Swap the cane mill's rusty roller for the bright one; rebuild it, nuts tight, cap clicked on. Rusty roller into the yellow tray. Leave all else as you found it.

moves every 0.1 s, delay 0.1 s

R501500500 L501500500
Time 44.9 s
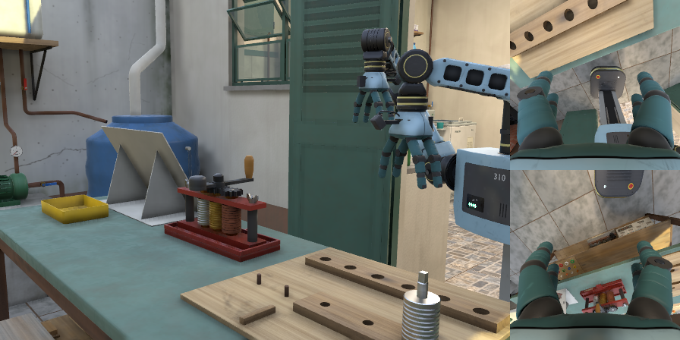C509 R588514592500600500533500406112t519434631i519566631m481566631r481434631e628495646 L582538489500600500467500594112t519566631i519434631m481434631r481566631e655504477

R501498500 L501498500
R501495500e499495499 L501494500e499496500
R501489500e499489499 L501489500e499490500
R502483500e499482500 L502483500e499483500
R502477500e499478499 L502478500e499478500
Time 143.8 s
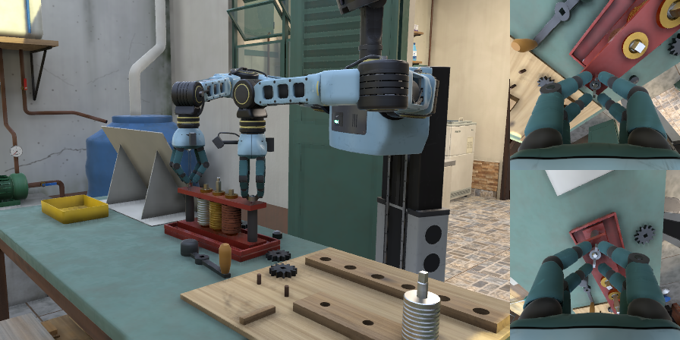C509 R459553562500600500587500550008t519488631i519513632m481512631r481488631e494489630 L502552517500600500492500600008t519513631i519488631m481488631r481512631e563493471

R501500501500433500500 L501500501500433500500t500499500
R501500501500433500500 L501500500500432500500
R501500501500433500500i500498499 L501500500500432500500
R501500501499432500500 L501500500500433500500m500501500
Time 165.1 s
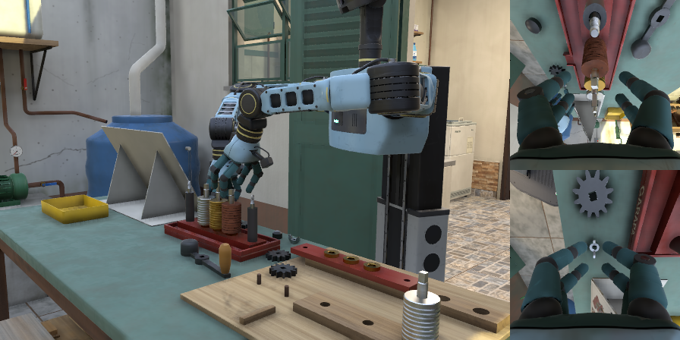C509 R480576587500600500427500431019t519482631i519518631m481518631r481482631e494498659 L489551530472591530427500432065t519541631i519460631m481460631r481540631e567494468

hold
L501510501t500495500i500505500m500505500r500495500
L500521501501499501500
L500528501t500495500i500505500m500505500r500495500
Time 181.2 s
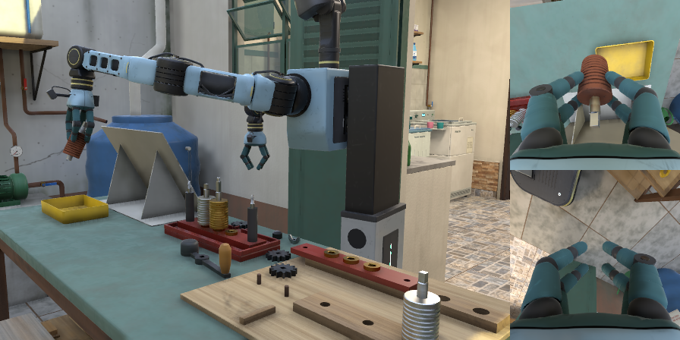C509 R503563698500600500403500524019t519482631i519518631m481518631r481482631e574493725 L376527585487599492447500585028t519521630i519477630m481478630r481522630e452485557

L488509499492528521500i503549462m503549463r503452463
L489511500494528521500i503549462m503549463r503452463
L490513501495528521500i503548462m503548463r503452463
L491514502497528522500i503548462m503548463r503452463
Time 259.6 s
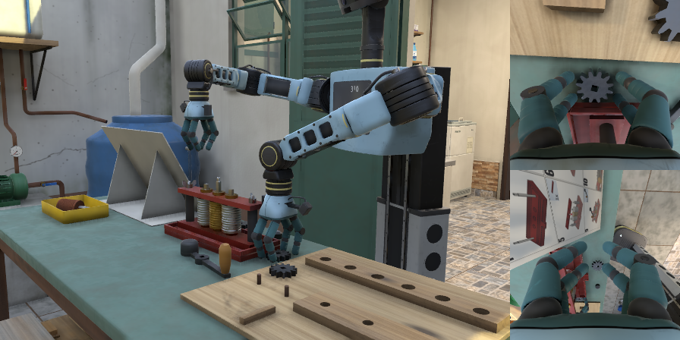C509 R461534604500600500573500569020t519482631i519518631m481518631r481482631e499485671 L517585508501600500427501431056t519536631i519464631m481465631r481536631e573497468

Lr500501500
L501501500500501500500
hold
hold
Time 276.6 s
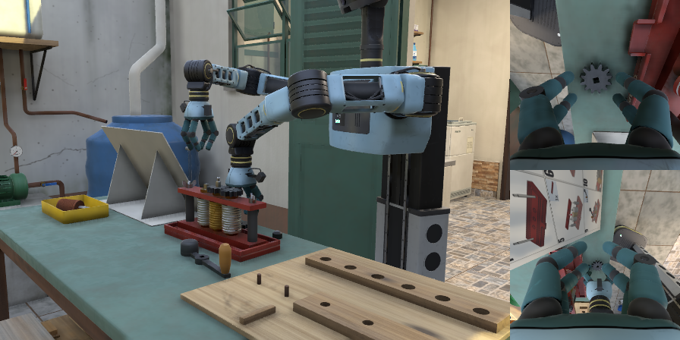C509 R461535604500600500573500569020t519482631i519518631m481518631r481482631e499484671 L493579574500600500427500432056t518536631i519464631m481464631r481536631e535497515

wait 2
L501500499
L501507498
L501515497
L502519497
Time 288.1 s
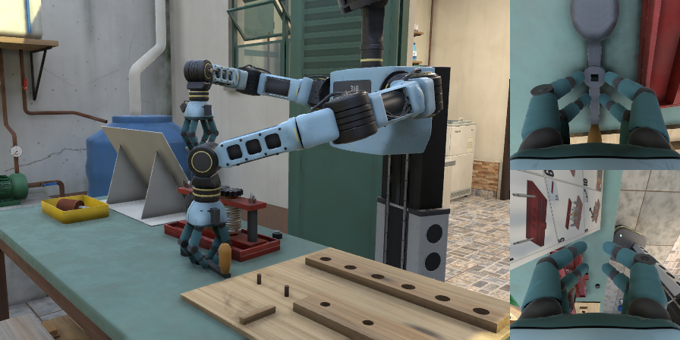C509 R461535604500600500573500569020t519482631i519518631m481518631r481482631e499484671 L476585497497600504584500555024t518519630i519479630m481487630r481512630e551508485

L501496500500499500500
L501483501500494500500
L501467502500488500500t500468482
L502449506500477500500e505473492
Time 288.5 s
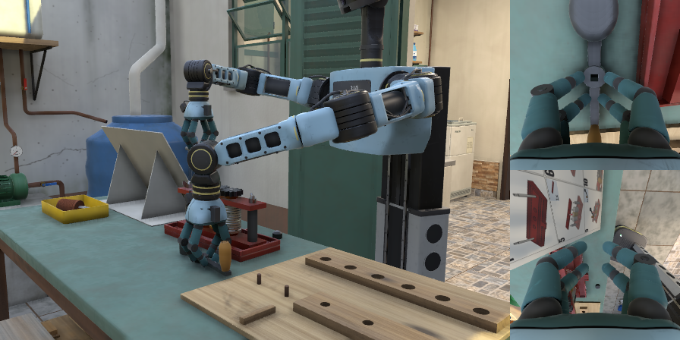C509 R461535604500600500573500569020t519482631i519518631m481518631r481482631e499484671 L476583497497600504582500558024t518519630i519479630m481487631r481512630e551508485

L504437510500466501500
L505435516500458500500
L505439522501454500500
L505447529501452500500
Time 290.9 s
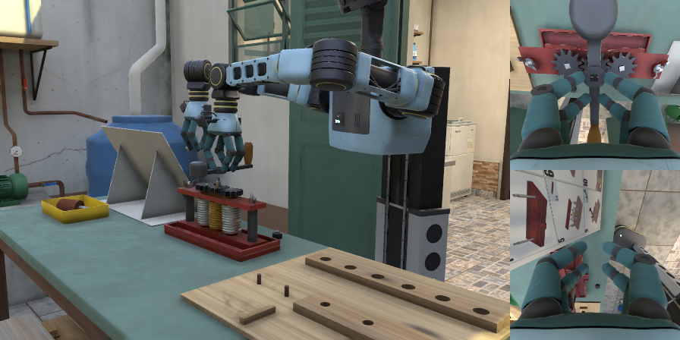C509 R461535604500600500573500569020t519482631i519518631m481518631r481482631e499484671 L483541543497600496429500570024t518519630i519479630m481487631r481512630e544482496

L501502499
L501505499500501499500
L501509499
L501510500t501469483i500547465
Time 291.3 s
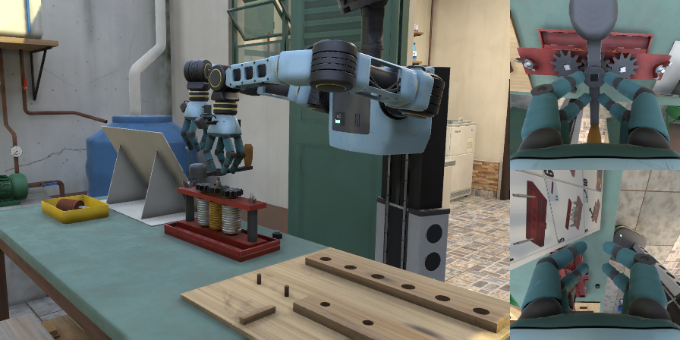C509 R461535604500600500573500569020t519482631i519518631m481518631r481482631e499484671 L483543543497600496429501571024t518519630i519479630m481487631r481512630e544483496

L502510500
L502510500
L502510500
L502510500
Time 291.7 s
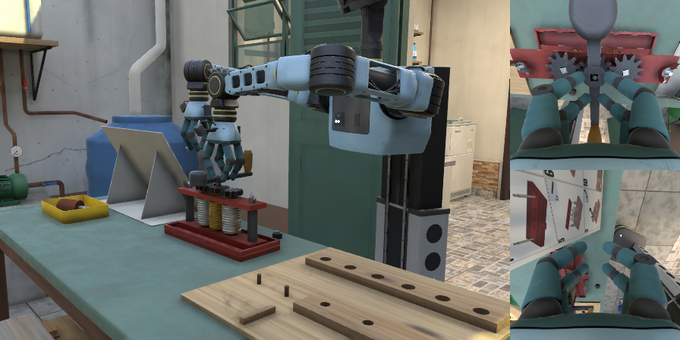C509 R461535604500600500573500569020t519482631i519518631m481518631r481482631e499484671 L483547543498600496429501571024t519519630i519479630m481487630r481512630e544485496

L502507499
hold
hold
hold
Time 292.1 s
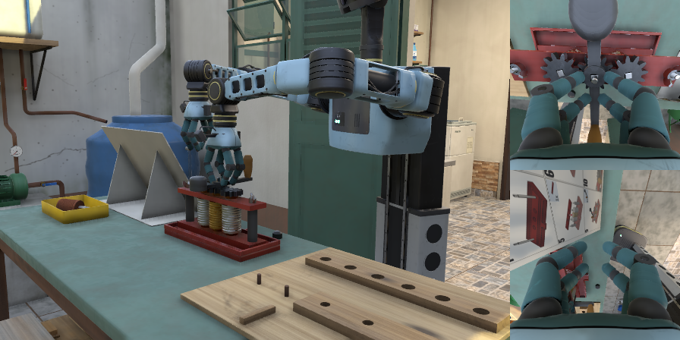C509 R461535604500600500573500569020t519482631i519518631m481518631r481482631e499484671 L483550543498600496429501571024t519519630i519479630m481487630r481512630e543486496

L501499499t500476488i500539476m500537474r500465476
L501498499t500491497i500515495m500514494r500486494
Lt500501500i500499500m500499500r500501500
L502496500t500503500i500497500m500497500r500503500
L502488500t500504500i500495500m500495500r500504500
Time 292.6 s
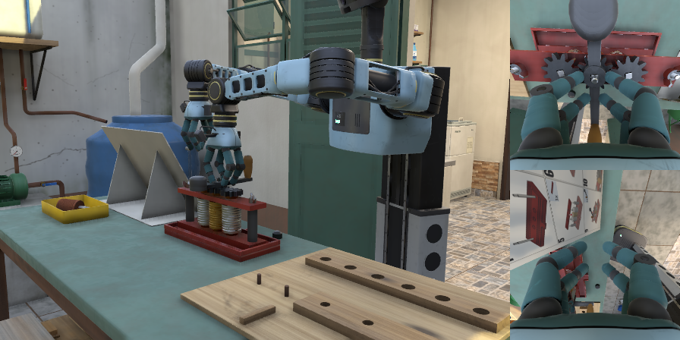C509 R461535604500600500573500569020t519482631i519518631m481518631r481482631e499484671 L483550543498600496429501571028t519521630i519477631m481485631r481514631e543486496

L503477499t500510501i500491500m500485500r500515500
L511467495500497500500t500508501i500493500m500487500
L522462491500495499500t500503500i500498500m500491500r500510500
L537469487501492499500
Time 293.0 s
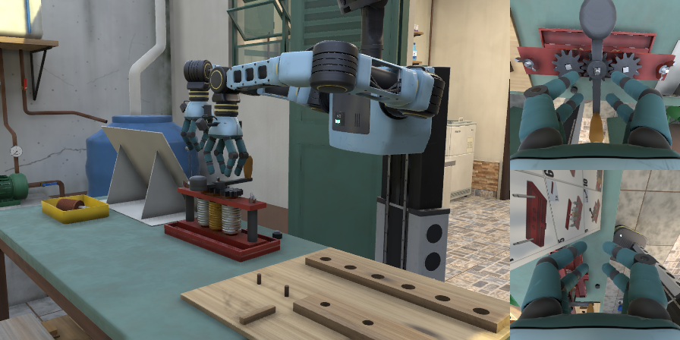C509 R461535604500600500573500569020t519482631i519518631m481518631r481482631e499484671 L485541542497600496428501569044t519530631i519470631m481473631r481527631e545483495

L549483484501490499500t500499500
L556501486501488499500
L558515491501487499500
L553528501501486498500
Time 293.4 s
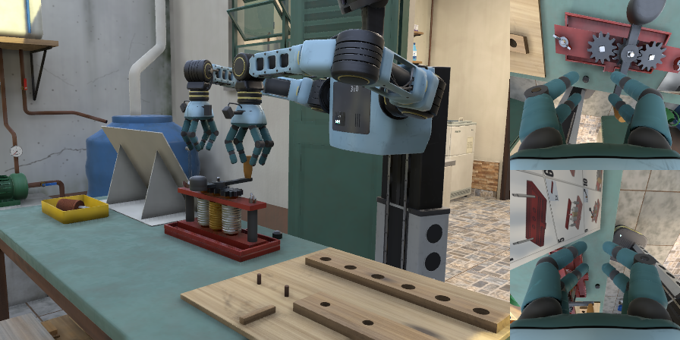C509 R461534604500600500573500569020t519482631i519518631m481518631r481482631e499484671 L501537537498600497420500560042t519529631i519471631m481471631r481529631e554479484

L547537510501486498500e512510486
L537544518501486498500e499512497
L527548523502487499500e490515505
L518551527502487499500
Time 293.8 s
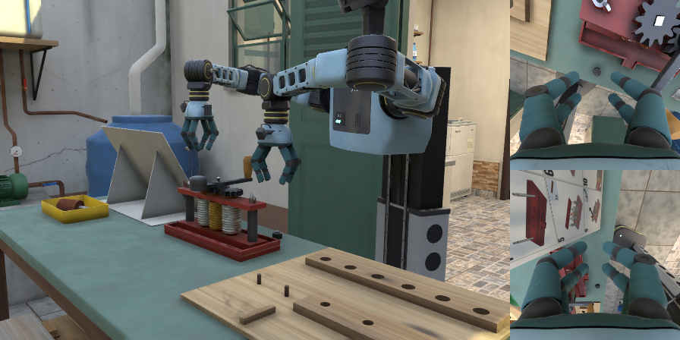C509 R461534604500600500573500569020t519482631i519518631m481518631r481482631e499484671 L517550541499600498411500546042t519529631i519471631m481471631r481529631e559482479

L511552527502488499500
L505549523501490500500
L502544518501492500500
L501536511501495501500
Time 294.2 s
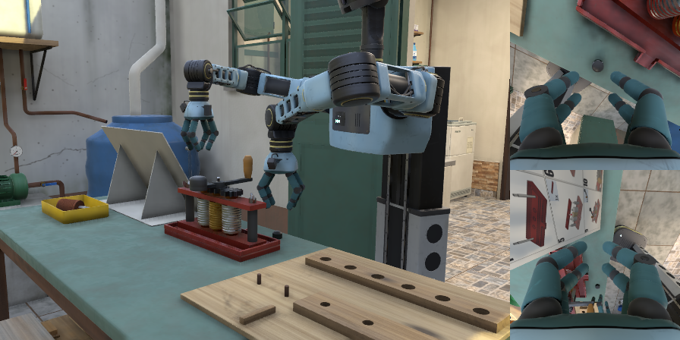C509 R461535604500600500573500569020t519482631i519518631m481518631r481482631e499484671 L520568550500600499406500533042t519529631i519471631m481471631r481529631e552490483

L501528506501497501500
L501517502
L501508500500499500500
hold
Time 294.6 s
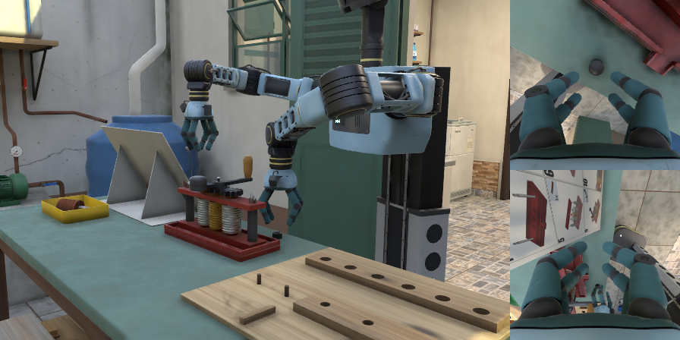C509 R461535604500600500573500569020t519482631i519518631m481518631r481482631e499484671 L520577552500600500404500529042t519529631i519471631m481471631r481529631e549496486

hold
L501499500
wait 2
L500508499t500497500i500505500m500506499r500495499
L499517499t500485496i500522494m500523493r500477493
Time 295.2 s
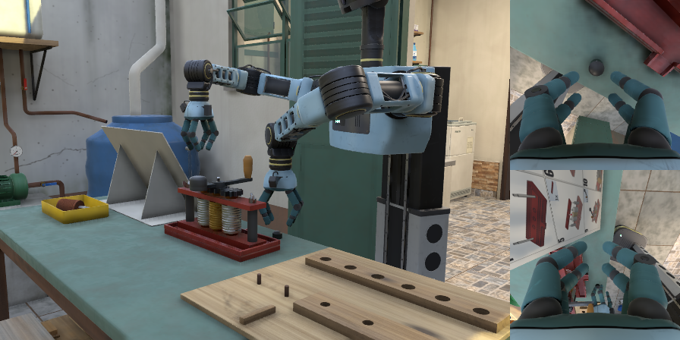C509 R461535604500600500573500569020t519482631i519518631m481518631r481482631e499484671 L520578552500600500404500529042t519529631i519471631m481471631r481529631e549496487

L499521499t500495499i500508499m500508499r500492499
L500518499t500503501i500496501m500496501r500504501
L501511499i500490503
Lr500507502
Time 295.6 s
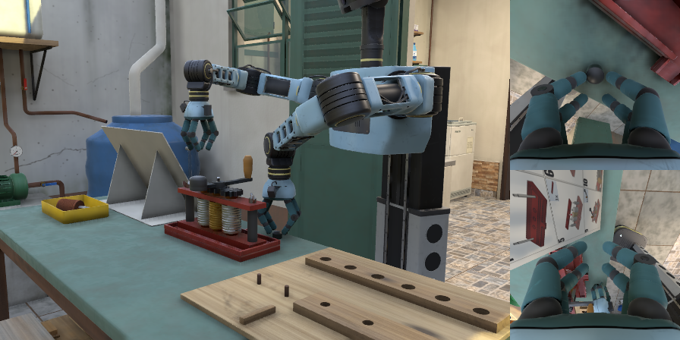C509 R461535604500600500573500569020t519482631i519518631m481518631r481482631e499484671 L519584552500600500404501529030t519524630i519479630m481479630r481521630e548500488

hold
hold
L501500500t500494500i500506500m500505500r500495500
Lt500488500i500512500m500511500r500488500
L501501500t500498500i500502500m500501500r500498500
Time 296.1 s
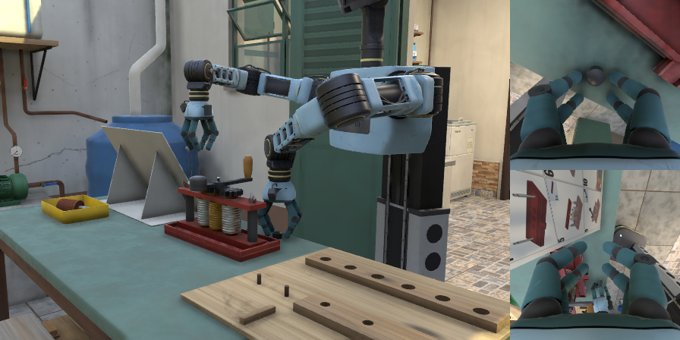C509 R461534604500600500573500569020t519482631i519518631m481518631r481482631e499484671 L519585552500600500404500529034t519525631i519475631m481476631r481525631e548500488

Lt500495498i500509497m500508498r500491497
Lt500491496i500515494m500513495r500487495
Lt500488495i500519492m500518493r500482493
Li500518493m500513495r500487495
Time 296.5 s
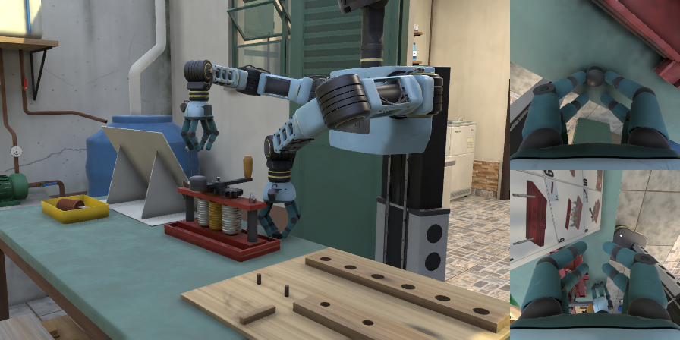C509 R461535604500600500573500569020t519482631i519518631m481518631r481482631e499484671 L519585552500600500404500529022t519519630i519482630m481486629r481514629e548500488

L501497499t500488496i500519493m500508497r500492497
L501485497500497501500
L501471492500494501500
L499457483500488500500e515475483
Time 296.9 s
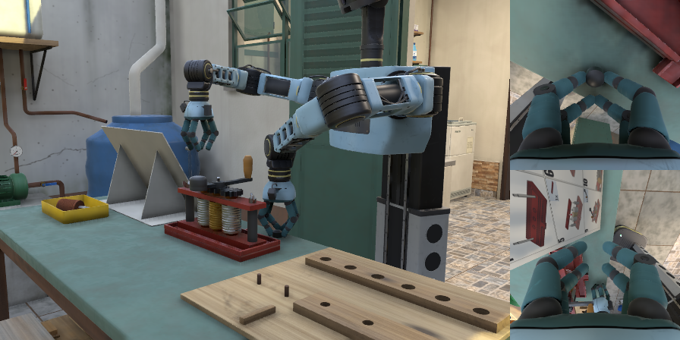C509 R461535604500600500573500569020t519482631i519518631m481518631r481482631e499484671 L519584552500600500404500528020t519518630i519482630m481494626r481506626e548500487

L496450475501482500500
L489447471500477499500
L482447471500473499500
L473448476500470499500
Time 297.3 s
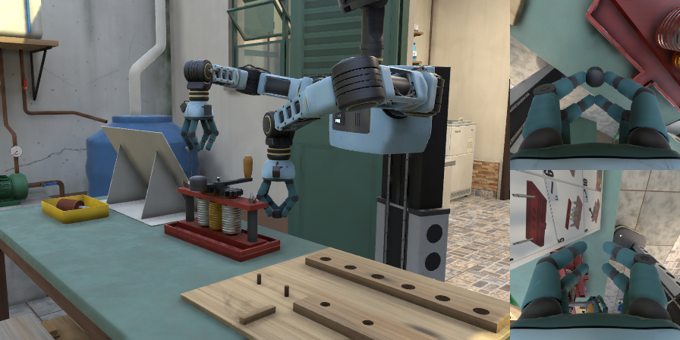C509 R461534604500600500573500569020t519482631i519518631m481518631r481482631e499484671 L517568544499600500400499509020t519518630i519482630m481494626r481506627e555491481

L465450481500469500500
L458454489500468500500
L453458496500469500500
L449464503500470500500
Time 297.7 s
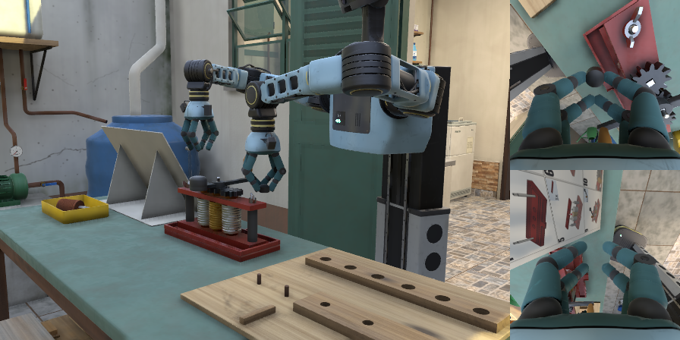C509 R461534604500600500573500569020t519482631i519518631m481518631r481482631e499484671 L506550537500600501404500472020t519518630i519482630m481494626r481506627e557484480

L447470508499473500500
L450480512499477501500
L456489514499482501500
L467501512500487501500
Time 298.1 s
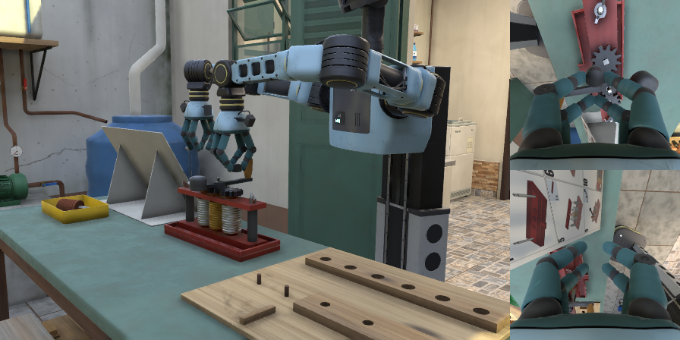C509 R461535604500600500573500569020t519482631i519518631m481518631r481482631e499484671 L487539539501600500419501441020t519518630i519482630m481494626r481506627e547481492

L479509509500492501500
L490510504500496502500
L497506501
hold
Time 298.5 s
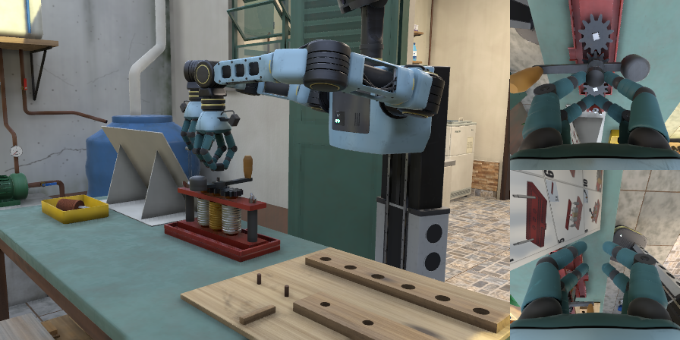C509 R461535604500600500573500569020t519482631i519518631m481518631r481482631e499484671 L477540543501600500427501432020t519518630i519482630m481494626r481506627e542483500

hold
hold
L502504499
L503508498
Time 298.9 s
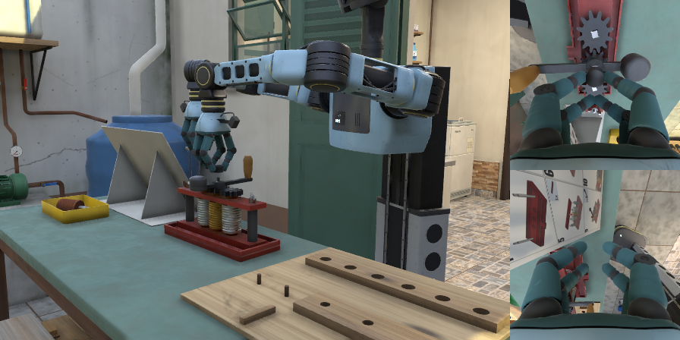C509 R461534604500600500573500569020t519482631i519518631m481518631r481482631e499484671 L477541543500600500427500432020t519518630i519482630m481494626r481506627e541483500

L503511498
L502510499
L502509500
L502508500
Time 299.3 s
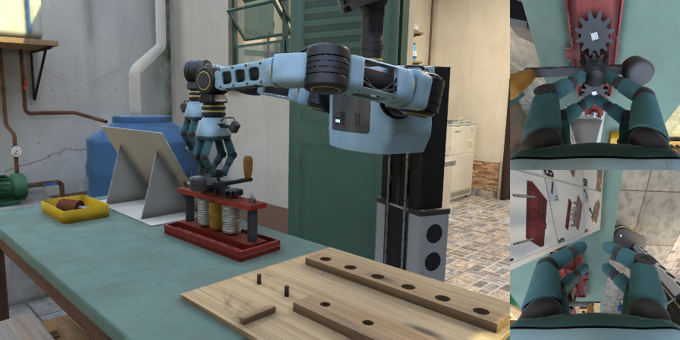C509 R461535604500600500573500569020t519482631i519518631m481518631r481482631e499484671 L477544542500600500427500432020t519518630i519482630m481494626r481506627e542484500

hold
hold
hold
hold
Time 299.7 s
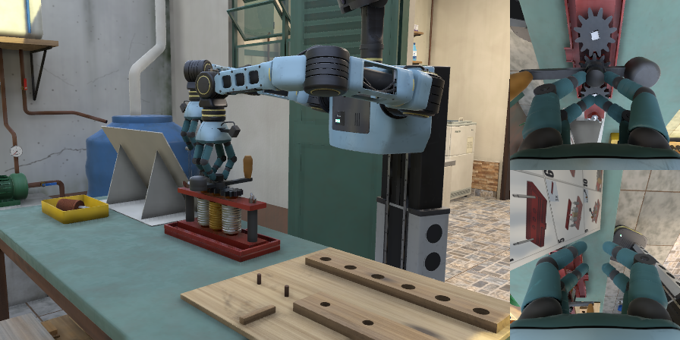C509 R461535604500600500573500569020t519482631i519518631m481518631r481482631e499484671 L477546542500600500427500432020t519518630i519482630m481494626r481506627e541485499

hold
Lt500504500i500499499
Lt500508500i500496499
Li500497499
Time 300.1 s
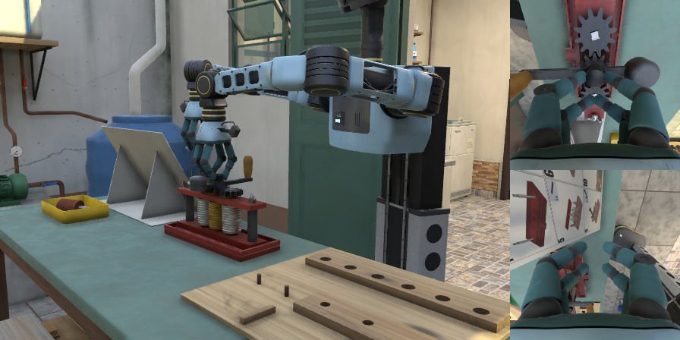C509 R461535604500600500573500569020t519482631i519518631m481518631r481482631e499484671 L477546542500600500427500432022t519519630i519482630m481494626r481506627e541485499

L501500499t500507500i500496500
Lt500502501i500494501
hold
hold
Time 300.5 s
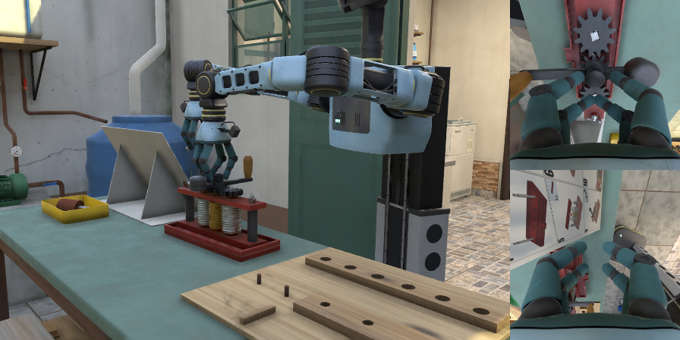C509 R461535604500600500573500569020t519482631i519518631m481518631r481482631e499484671 L477546542500600500427500432035t519527630i519477630m481494626r481506627e541485500

hold
hold
L502488500
L504478497
L514480487e509488488
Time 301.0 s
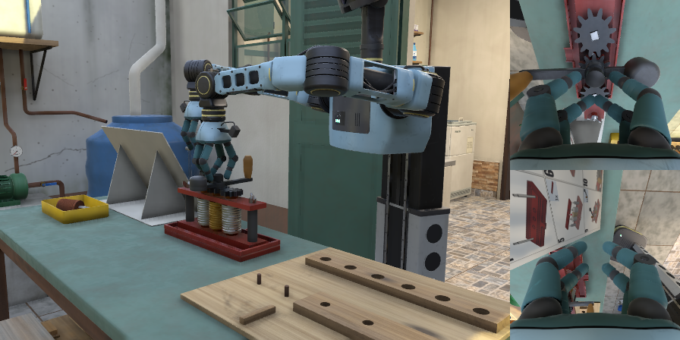C509 R461535604500600500573500569020t519482631i519518631m481518631r481482631e499484671 L477546542500600500427500432037t519527631i519474631m481494626r481506627e541485500

L524491477e517492475
L522501478e515496478
L513506487
L504509496500499499500
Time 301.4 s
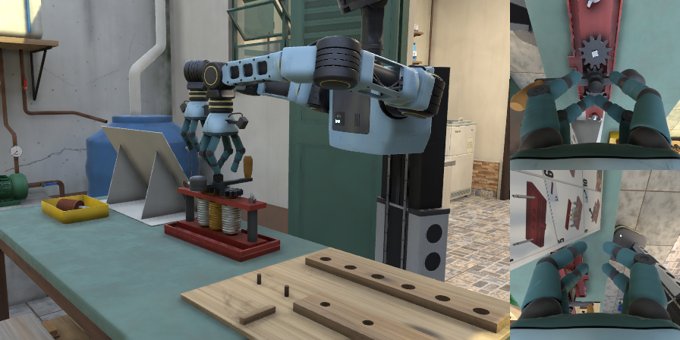C509 R461534604500600500573500569020t519482631i519518631m481518631r481482631e499484671 L483541537499600500427499432037t519527631i519474631m481494626r481506627e546481493

L501511500
L501512500
L501514500
L501514499r500497499
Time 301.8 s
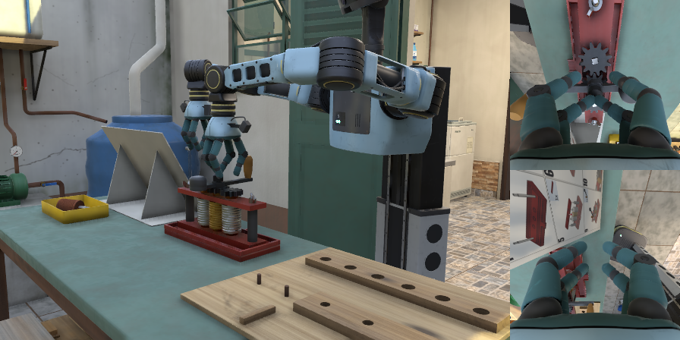C509 R461534604500600500573500569020t519482631i519518631m481518631r481482631e499484671 L484543536499600500428500431037t519527631i519474631m481494626r481506626e547482492

hold
Lm500503499
Lm500503500
hold
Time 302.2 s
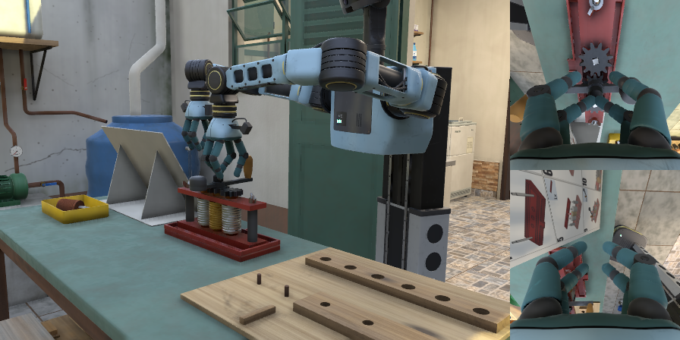C509 R462534604500600500573500569020t519482631i519518631m481518631r481482631e499485670 L484544536498600501428499431037t519527631i519474631m481494625r481506625e547482492

L500510499r500498500
L500499499
L498489502
L488487513
L480491524
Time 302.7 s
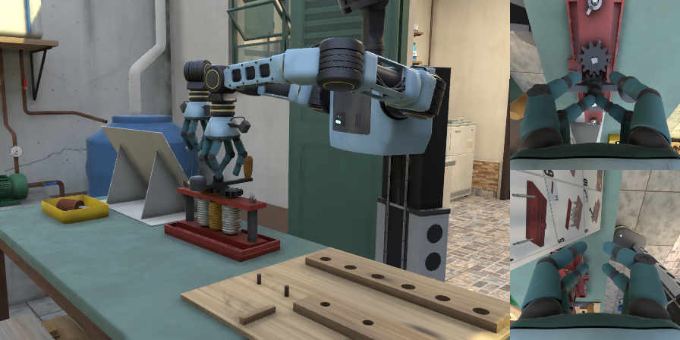C509 R461535604500600500573500569020t519482631i519518631m481518631r481482631e499485670 L483542536500600501428500431037t519527631i519474631m481494626r481507626e547482492

L483502523
L491512513
L498516503
L501516499
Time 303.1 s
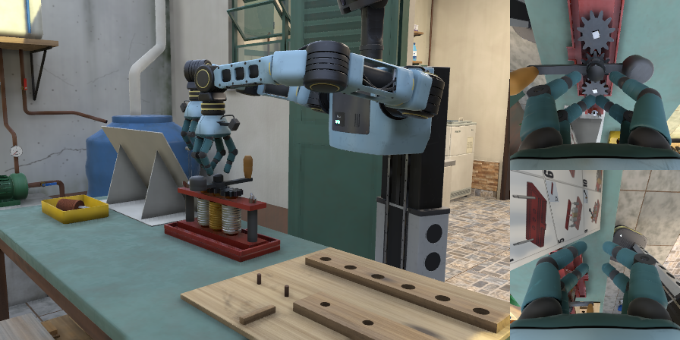C509 R461534605500600499573500569020t519482631i519518631m481518631r481482631e499484671 L477543543500600500428500431037t519527631i519474631m481494626r481507626e541483500

L502510498
hold
hold
hold
